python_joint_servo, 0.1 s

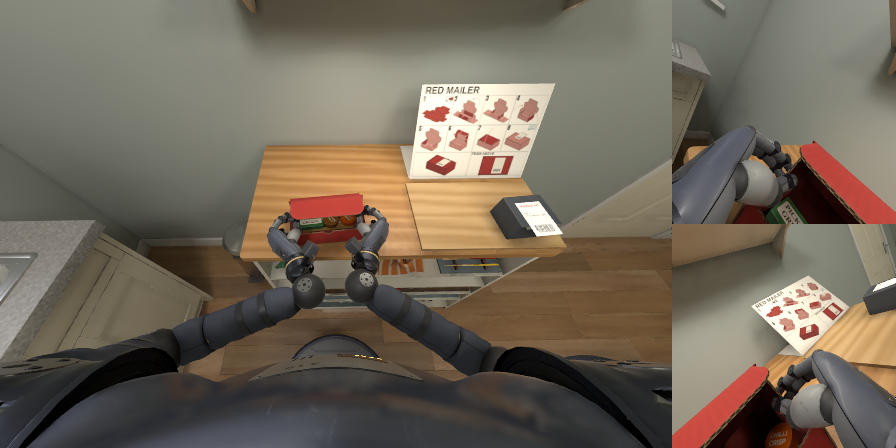R joints 5 20 -56 112 -63 -74 150, 489 -71 981, 87 38 -31, 44 -88 16, 0, tips 18 43 124, 22 57 125, 6 54 124, -10 43 56, -22 41 51. L joints 12 24 -66 114 -61 -95 156, 469 119 981, 93 -19 -31, -24 -96 -16, 0, tips 19 -41 124, 23 -56 125, 6 -52 125, -10 -43 56, -22 -42 51. Torso joints 798. Base. Head 0 57. Camera 117 0 1496, 54 0 -84, 0 -100 0
right.servo_j([0.090, 0.341, -0.980, 1.961, -1.103, -1.300, 2.616])
right.gripper.move(0.000)
right.move_thumb(0.018, 0.043, 0.124)
right.move_index(0.022, 0.057, 0.125)
right.move_middle(0.006, 0.054, 0.124)
right.move_ring(-0.010, 0.043, 0.056)
right.move_little(-0.022, 0.041, 0.051)
left.servo_j([0.206, 0.428, -1.148, 1.992, -1.057, -1.662, 2.728])
left.gripper.move(0.000)
left.move_thumb(0.019, -0.041, 0.124)
left.move_index(0.023, -0.056, 0.125)
left.move_middle(0.006, -0.052, 0.125)
left.move_ring(-0.010, -0.043, 0.056)
left.move_little(-0.022, -0.042, 0.051)
torso.move(0.798)
base.move(0.000, 0.000, 0.000)
head.move(-0.002, 0.997)

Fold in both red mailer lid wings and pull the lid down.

right.servo_j([0.077, 0.355, -0.998, 1.896, -1.170, -1.251, 2.717])
right.move_thumb(0.020, 0.083, 0.099)
right.move_index(0.019, 0.033, 0.113)
right.move_middle(0.005, 0.036, 0.113)
right.move_ring(-0.010, 0.043, 0.055)
right.move_little(-0.022, 0.041, 0.050)
left.servo_j([0.192, 0.439, -1.173, 1.928, -1.103, -1.609, 2.811])
left.move_thumb(0.020, -0.081, 0.100)
left.move_index(0.019, -0.032, 0.114)
left.move_middle(0.004, -0.030, 0.111)
